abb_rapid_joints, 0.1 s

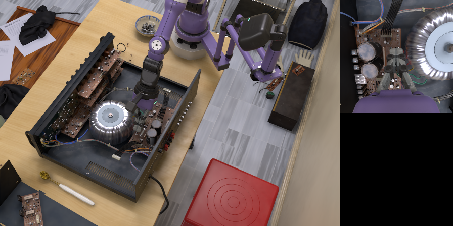R joints -45 29 102 0 24 0, 307 301 68, 32 31 -90, 69 -72 0, 0. Camera 506 887 1105, -25 -48 -84, -93 38 5
MoveAbsJ [-44.6,28.6,101.7,0.2,23.6,0.5], vmax, fine, tool0;
g_MoveTo 0.0;

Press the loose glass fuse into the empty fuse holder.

MoveAbsJ [-44.6,29.0,101.9,0.2,23.0,0.5], vmax, fine, tool0;
